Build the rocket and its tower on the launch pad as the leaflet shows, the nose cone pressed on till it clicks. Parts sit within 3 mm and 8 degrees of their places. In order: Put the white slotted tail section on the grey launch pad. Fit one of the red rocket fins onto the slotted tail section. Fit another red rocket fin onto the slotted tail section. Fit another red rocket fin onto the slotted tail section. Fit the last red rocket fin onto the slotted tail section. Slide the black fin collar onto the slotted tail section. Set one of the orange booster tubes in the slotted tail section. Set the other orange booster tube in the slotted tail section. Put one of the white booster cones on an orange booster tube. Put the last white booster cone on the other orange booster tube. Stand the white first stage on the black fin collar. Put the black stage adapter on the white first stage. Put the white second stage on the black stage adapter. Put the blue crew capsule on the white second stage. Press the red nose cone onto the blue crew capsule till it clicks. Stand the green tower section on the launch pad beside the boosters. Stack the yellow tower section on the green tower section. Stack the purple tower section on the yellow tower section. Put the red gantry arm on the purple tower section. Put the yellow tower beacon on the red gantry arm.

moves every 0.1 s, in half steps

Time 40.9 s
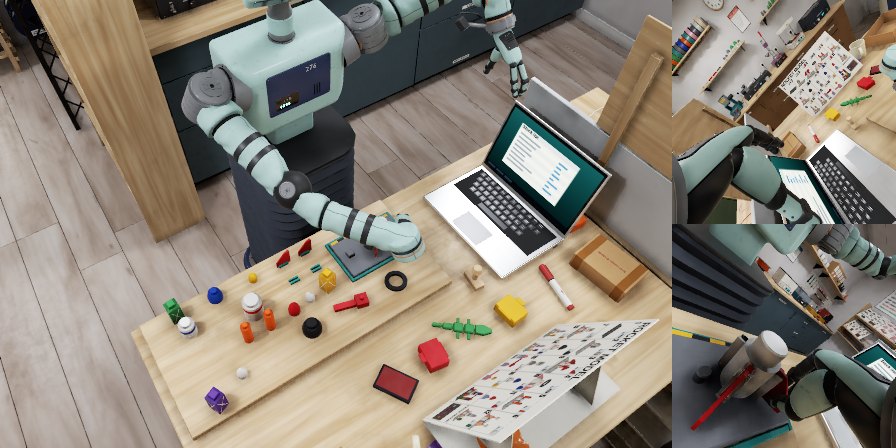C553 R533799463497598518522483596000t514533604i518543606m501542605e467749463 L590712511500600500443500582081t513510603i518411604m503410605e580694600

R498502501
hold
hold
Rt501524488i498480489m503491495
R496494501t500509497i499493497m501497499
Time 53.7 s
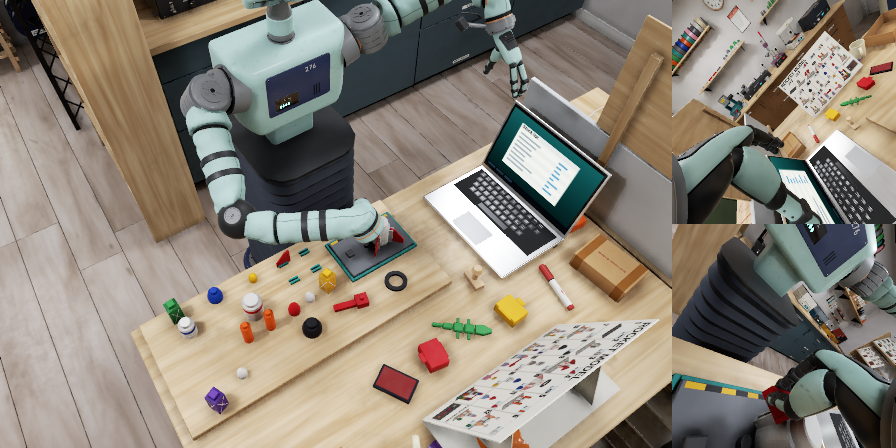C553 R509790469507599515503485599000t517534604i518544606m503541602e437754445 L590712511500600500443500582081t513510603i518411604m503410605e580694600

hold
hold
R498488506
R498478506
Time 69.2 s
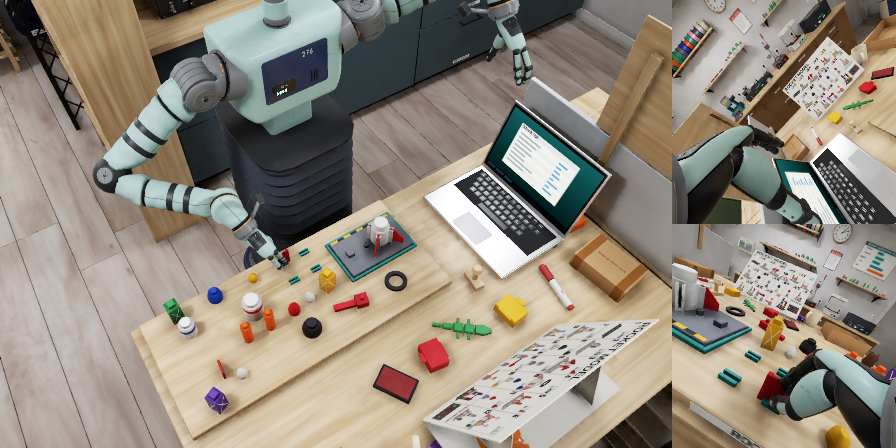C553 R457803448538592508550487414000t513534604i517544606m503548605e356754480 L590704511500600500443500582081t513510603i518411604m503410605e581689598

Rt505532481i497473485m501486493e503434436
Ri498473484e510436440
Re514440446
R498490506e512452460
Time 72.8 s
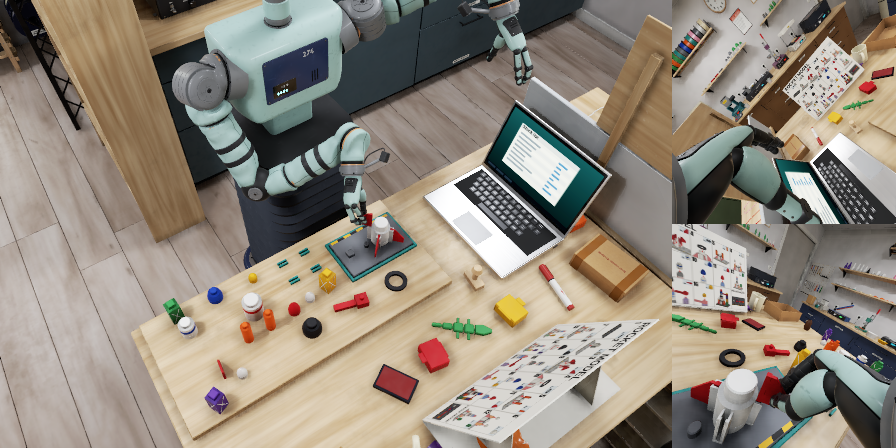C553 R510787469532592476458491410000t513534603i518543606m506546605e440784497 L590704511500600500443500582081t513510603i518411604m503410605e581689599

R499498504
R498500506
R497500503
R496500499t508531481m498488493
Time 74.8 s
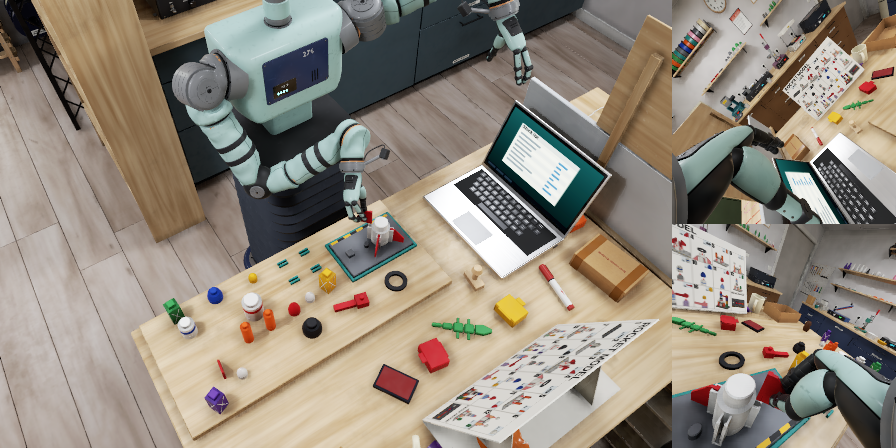C553 R510785469532592476458491410000t513534603i518543606m503546605e441784499 L590704511500600500443500582081t513510603i518411604m503410605e581689598

hold
Rm501492496
R496496499
hold
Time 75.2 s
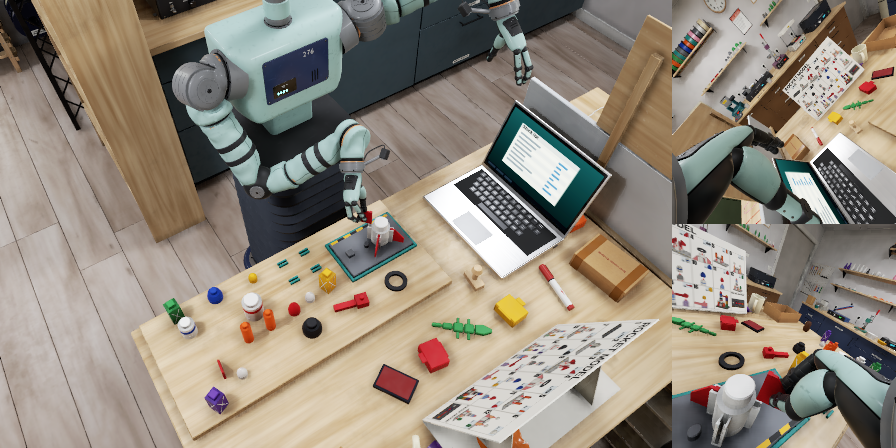C553 R510785469532592476458491410000t513534603i518543606m502545604e441784498 L590704511500600500443500582081t513510603i518411604m503410605e581689598

hold
hold
R496500501500492500500
R496502499500482500500
R496504499500484500500
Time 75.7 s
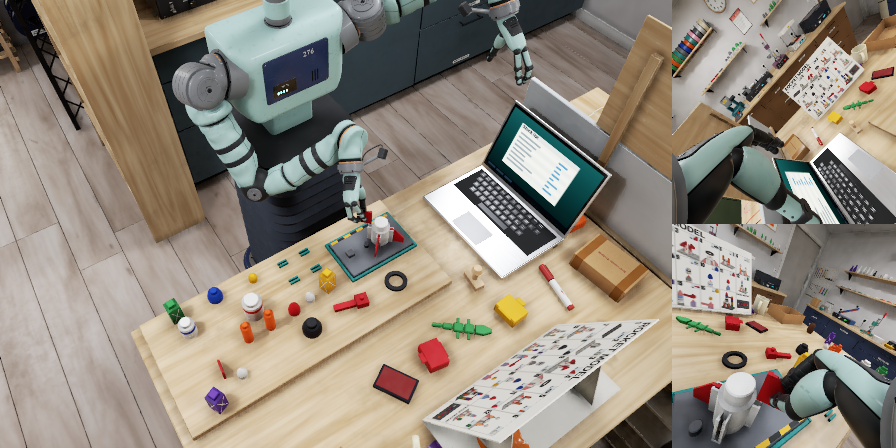C553 R510785469533592478464490407000t513534603i518543606m502545604e438784495 L590704511500600500443500582081t513510603i518411604m503410605e581689598

R496506501t506531481
R498504501
R499504502e499502504
R498502499e498502506
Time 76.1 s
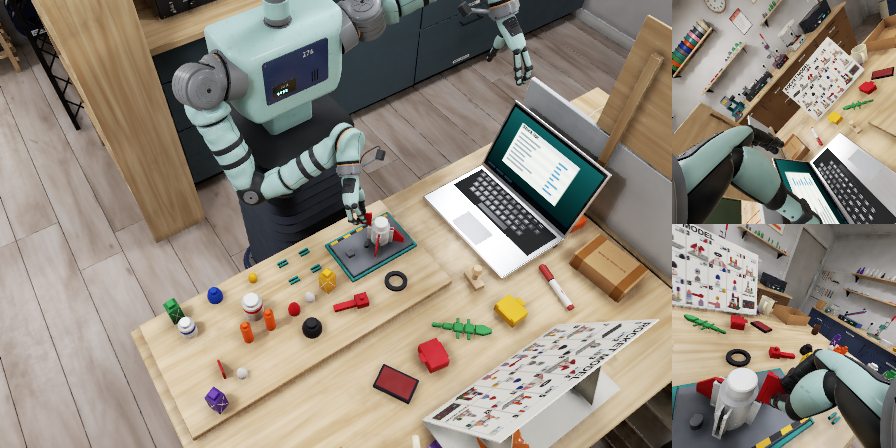C553 R510787469534592479467491406000t513534603i518543606m502546605e437784494 L590704511500600500443500582081t513510603i518411604m503410605e581689599

Re498502506
R497500497
Re499502504
hold
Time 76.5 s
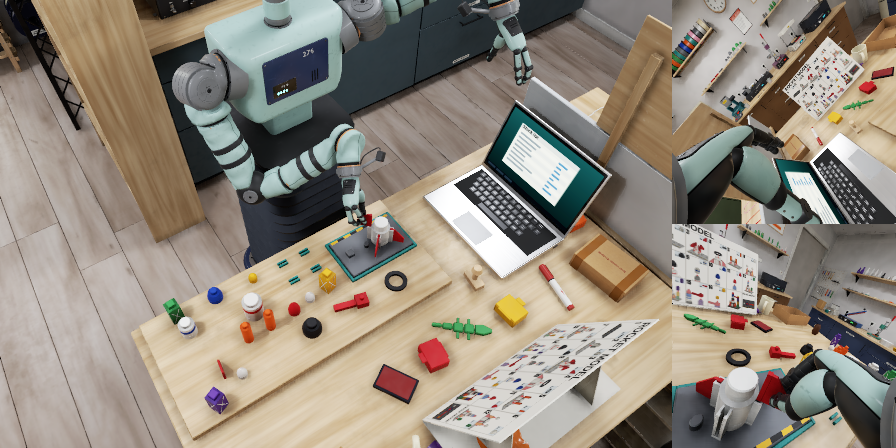C553 R510787469534592479467491406000t513534603i518543606m502546605e437784495 L590704511500600500443500582081t513510603i518411604m503410605e581689598

R499498502
R499498504
hold
R498500501
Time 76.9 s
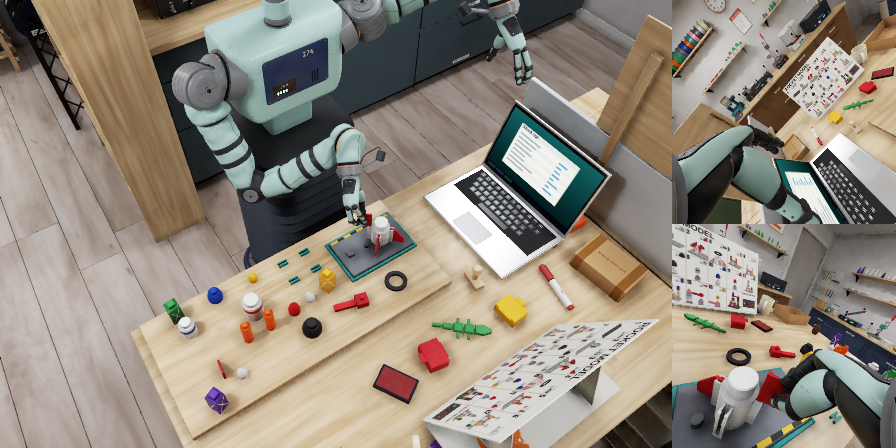C553 R510788469534592479467491406000t513534603i518543606m502546605e437784495 L590704511500600500443500582081t513510603i518411604m503410605e581689599

R496500501t506530482i496473484
R496502499
R496506499e495502503
Re496502505
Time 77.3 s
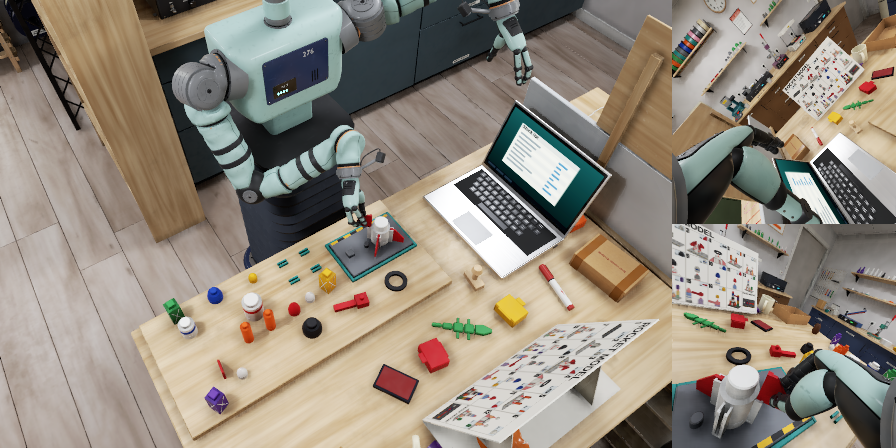C553 R510789469534592479467491406000t513534603i518543606m502546605e436785495 L590704511500600500443500582081t513510603i518411604m503410605e581689599

hold
hold
R498502501
R498506501e496504505
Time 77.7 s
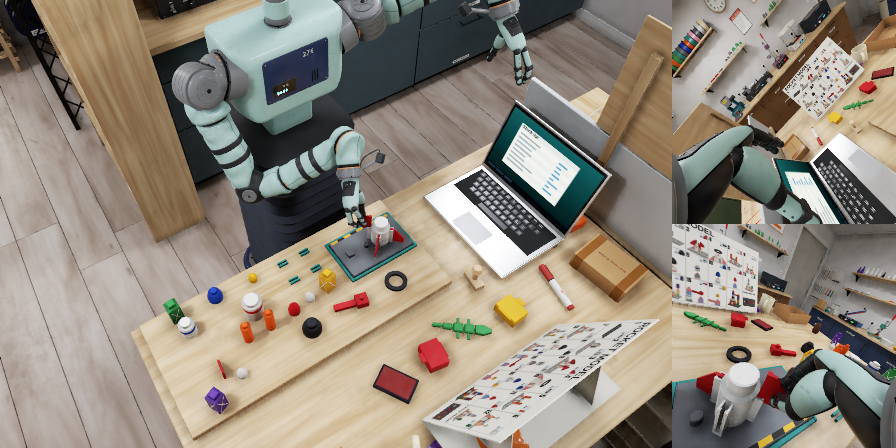C553 R510790469534592479467491406000t513534603i518543606m502546605e436785496 L590704511500600500443500582081t513510603i518411604m503410605e581689599

R496512501e494504507
R496518501e491504503
R498520501e491502502
R498522499e491504502
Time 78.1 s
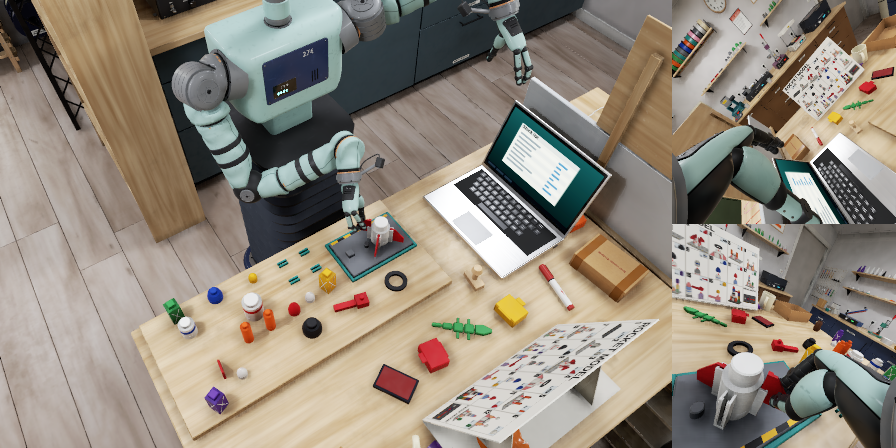C553 R510794469534592479467491406000t513534603i518543606m502546605e434786497 L590704511500600500443500582081t513510603i518411604m503410605e581689599

R498522499e491504502
R498518501e491504502
R498512501e494502500
R498508501
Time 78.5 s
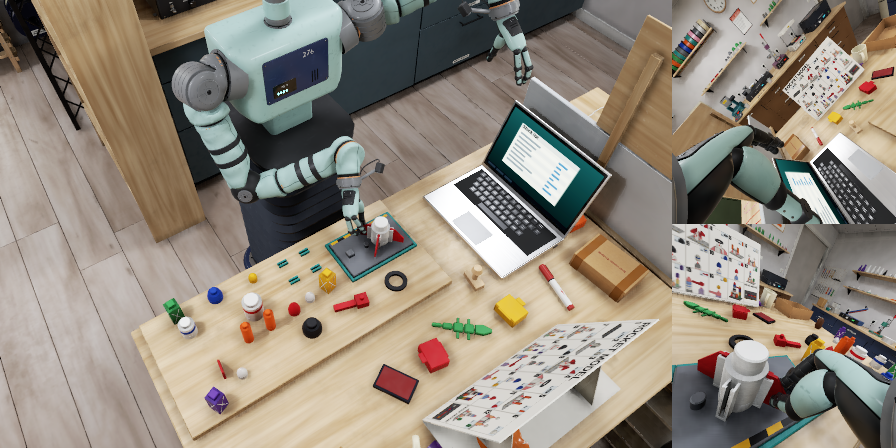C553 R510799469534592479467490406000t513534603i518543606m502546605e432786497 L590704511500600500443500582081t513510603i518411604m503410605e581689598

hold
hold
hold
Rt503516493i498485493m501496498
Rt501500500i500499500m500499500
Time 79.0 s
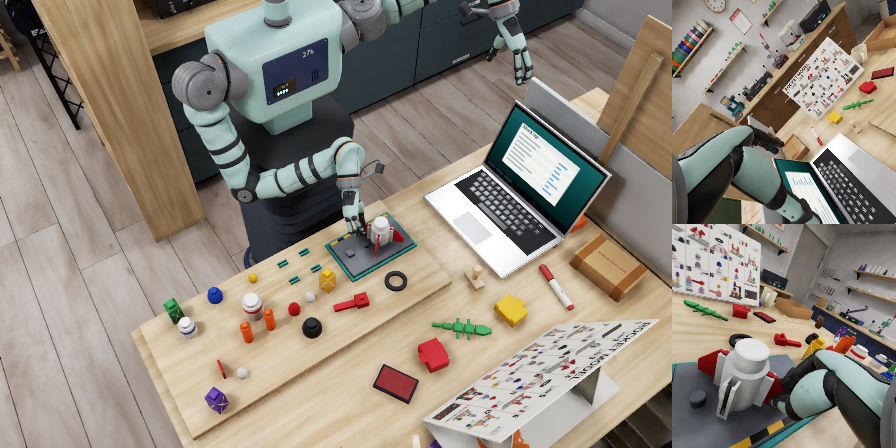C553 R510799469534592479467491406000t513533604i517543606m502546605e432786497 L590704511500600500443500582081t513510603i518411604m503410605e581689598

Rt500499500i501501500m500501500
Rt500499500i501502500m500502500
Rt500499499i500503500m500503499
Rt500499499i500504500m499503500
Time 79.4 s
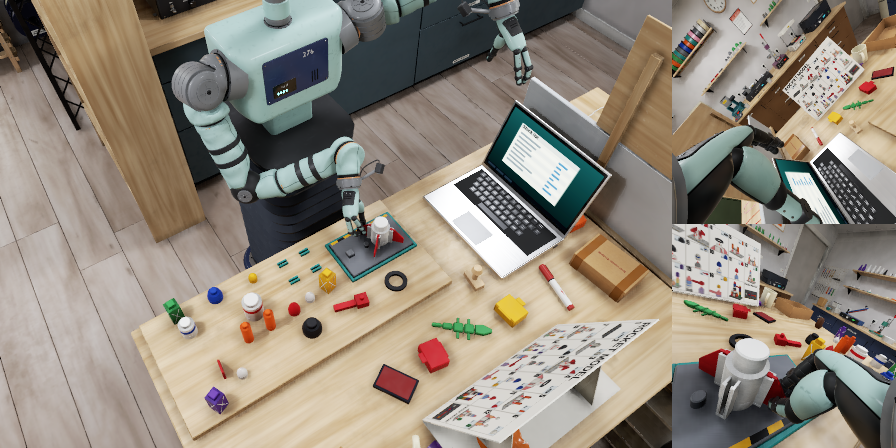C553 R510799469534592479467491406004t513530604i518544606m502548604e432786497 L590704511500600500443500582081t513510603i518411604m503410605e581689598

Rt500492500i500514499m500508501
Rt500485500i501521497m501513501
R498494501i500517498
R496480499t500493500i500509499
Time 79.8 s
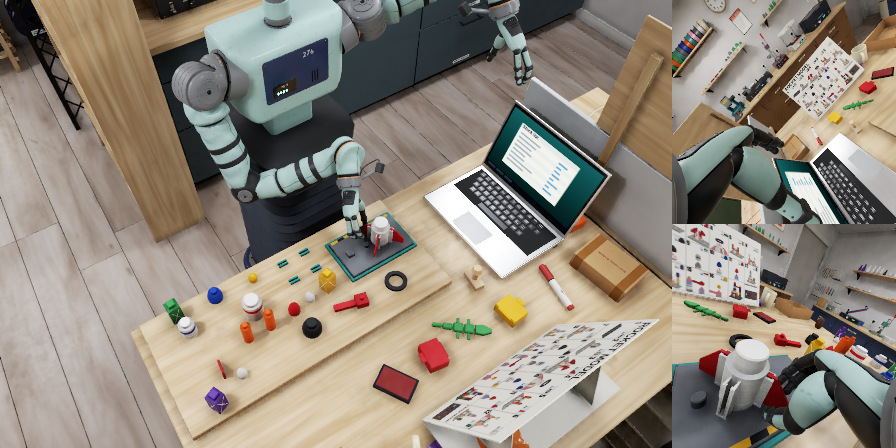C553 R510798469534592479467491406032t513517604i518562604m503560605e432786497 L590704511500600500443500582081t513510603i518411604m503410605e581689598

R493462496i499501501m501503500
R474448475500502500500t500500501
R451442448500506500500
R431454425498514499500e474500475
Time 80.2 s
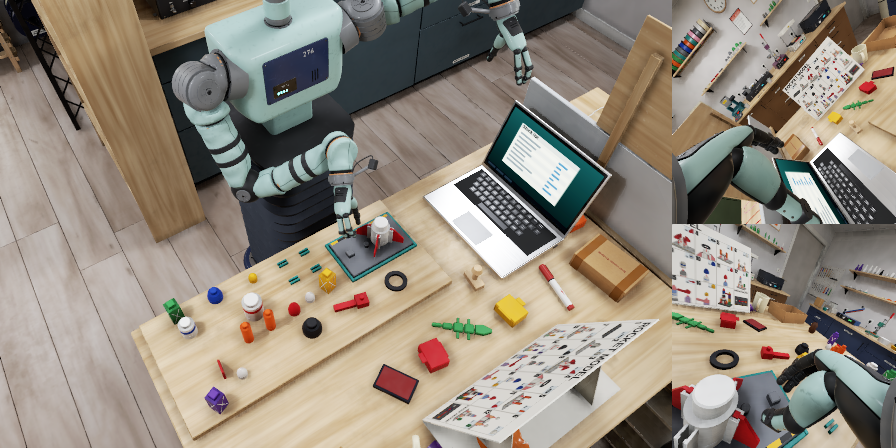C553 R503787461533592478464491407033t513516605i518562605m503562605e432787498 L590704512500600500443500582081t513510603i518411604m503410605e581689598

R416468412498520499500e464500468
R411478406498524499500e465500471
R412482405498528499500e467498471
R412486405496530501500e469496470
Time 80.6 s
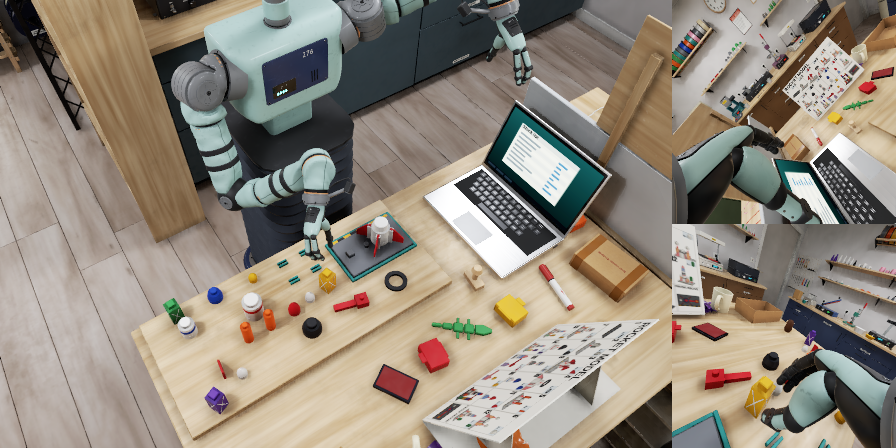C553 R484783439530591472447491416033t513517605i518562605m503562605e424786491 L590704511500600500443500582081t513510603i518411604m503410605e581689599

R411488406496530501500e469492466
R411490406498530501500e468490461
R412492405498530499500e474488467
R412496403498530499500e478488470
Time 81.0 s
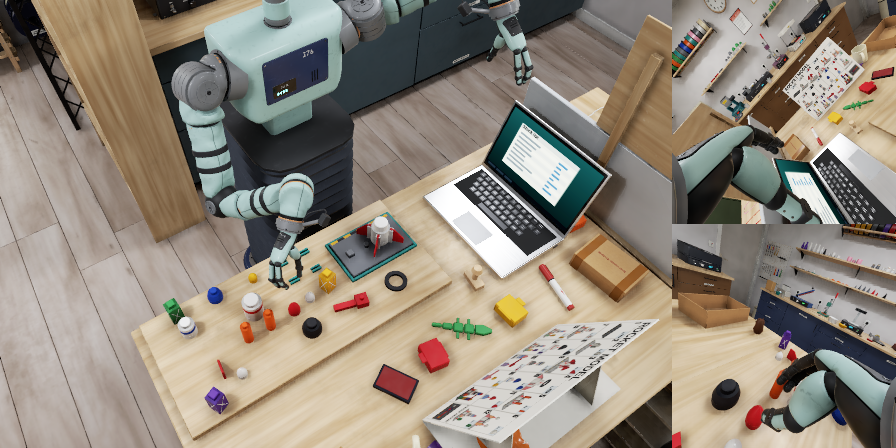C553 R465781418523591465430490429033t513517605i518562605m503562605e418785484 L590704511500600500443500582081t513510603i518411604m503410605e581689599

R412498405496530501500e474482461
R412500405496530501500e468478455
R410504404496530501500e466472452
R412510405498528501500e465468450
